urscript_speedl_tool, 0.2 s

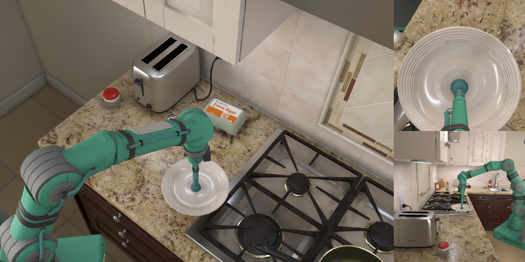R -5 1183 695, 1 100 0, -11 1 99, 0. Camera 1264, 0 79 61, 100 0 0

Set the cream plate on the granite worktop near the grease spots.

speedl(in_tool([0.183, 0.137, 0.007, -0.02, 0.00, 0.00]), a=5)
rq_move(255)
